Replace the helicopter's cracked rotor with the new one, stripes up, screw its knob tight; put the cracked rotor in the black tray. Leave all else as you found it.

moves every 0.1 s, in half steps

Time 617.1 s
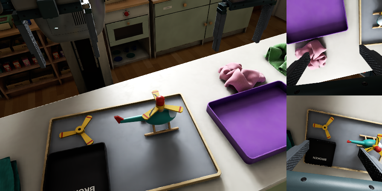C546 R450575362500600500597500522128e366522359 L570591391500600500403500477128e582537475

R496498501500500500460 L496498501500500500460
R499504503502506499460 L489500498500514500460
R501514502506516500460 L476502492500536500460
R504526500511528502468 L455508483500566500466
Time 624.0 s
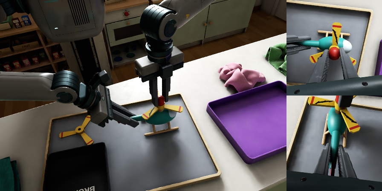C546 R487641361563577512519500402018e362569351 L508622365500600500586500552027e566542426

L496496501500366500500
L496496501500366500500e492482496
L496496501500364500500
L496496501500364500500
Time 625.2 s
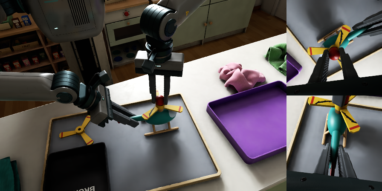C546 R487641361563577512519500402018e362569351 L508622365500600500401500512027e563534426

L496496501500364500500e487478494
L496496501500364500500
L496496501500364500500e491478499
L496496501500364500500
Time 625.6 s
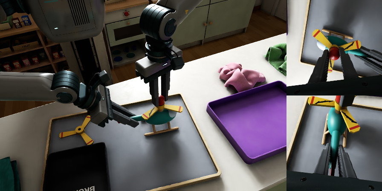C546 R487641361563577512519500402018e362569351 L508622365500600500424501435027e561530426

L496496501498364501500e488478496
L496496501498364501500
L496496501498366501500e486476497
L496496501500366500500
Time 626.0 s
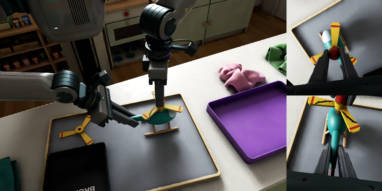C546 R487641361563577512519500402018e362569351 L508622365500600500496500400027e560526426

L496496501500372500500
L496496501500410500500e487484494
L496496501498454501500
hold
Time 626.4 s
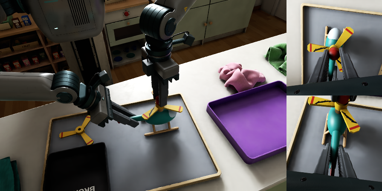C546 R487641361563577512519500402018e362569351 L508622365501600500544500410027e558522426

hold
L496496501501500502500
hold
hold
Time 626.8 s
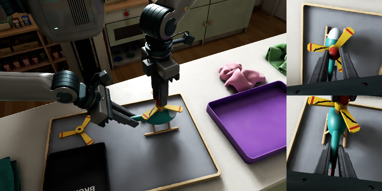C546 R487641361563577512519500402018e362569351 L508622365500600500545500411027e557522426

L496496501500502500513
hold
hold
hold
L499500503500508500500
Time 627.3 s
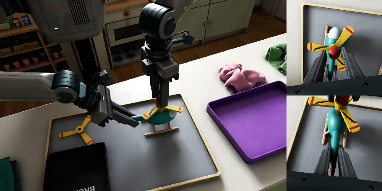C546 R487641361563577512519500402018e362569351 L508622365500600500544500410040e557522426

L499498503500546500500
L499498503500590500500e521542499
L498498501500622500500
L500498500500634500500
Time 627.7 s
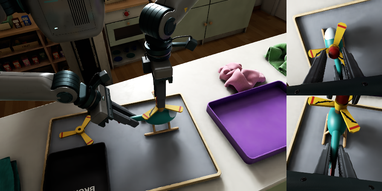C546 R487641361563577512519500402018e362569351 L508622365500600500503500400040e560527426

L498498501500636500500
L499498503500638500500e510528498
L499498503500638500500
L498498501500638500500e505520496
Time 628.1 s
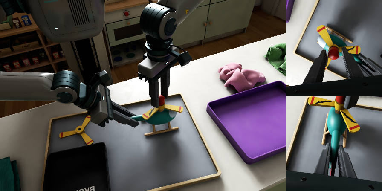C546 R487641361563577512519500402018e362569351 L508622365500600500428500431040e563532427

L498498501500636500500
L498498501500636500500
L499498503500638500500e502518495
L497498503500638500500
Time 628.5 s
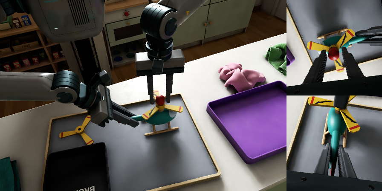C546 R487641361563577512519500402018e362569351 L508622365500600500400499507040e564536427

L498498501499638498500
L498498501499636498500e502518495
L498498501500636500500
L496496501500638500500e500514496
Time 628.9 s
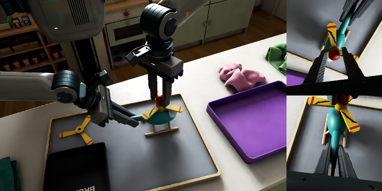C546 R487641361563577512519500402018e362569351 L508622365500600500439500579040e565539427

L497498503500638500500
L496498501500638500500e500512496
L498498501500636500500
L498498501500636500500
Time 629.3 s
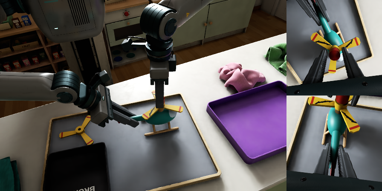C546 R487641361563577512519500402018e362569351 L508622365500600501518500598040e565541426

L499498503500638500500e503518497
L499498503498630501500
L498496501498592501500
L498498501
